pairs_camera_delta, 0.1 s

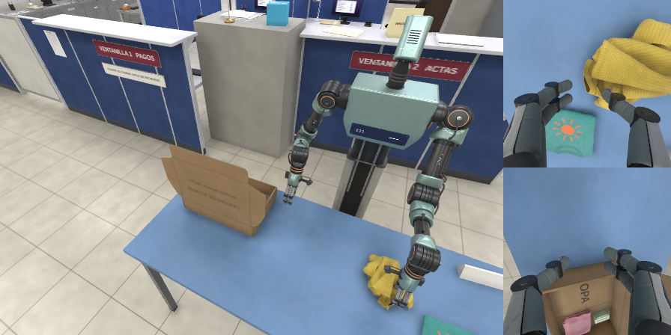R 187 148 1242, -10 88 46, -44 38 -81, 50, tips 0 -34 145, 12 33 147, -12 33 147. L 545 473 969, -2 79 61, 46 -53 71, 43, tips 0 30 146, 12 -30 147, -12 -30 147. Base. Camera 1122, -2 -74 -67

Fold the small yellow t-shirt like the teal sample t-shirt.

R: position x=+0 y=-1 z=+1 rotation rx=+0.1 ry=+0.0 rz=+0.0 grip=+1 thumb thumb_x=+0 thumb_y=+0 thumb_z=+1 index index_x=+0 index_y=+0 index_z=+0 middle middle_x=+0 middle_y=+0 middle_z=+0 | L: position x=+10 y=+12 z=+8 rotation rx=+4.1 ry=+1.0 rz=-2.0 grip=-8 thumb thumb_x=+0 thumb_y=-8 thumb_z=-2 index index_x=+0 index_y=+6 index_z=-1 middle middle_x=+0 middle_y=+6 middle_z=-1 | base forward=+0 left=+0 turn_left=+0.0
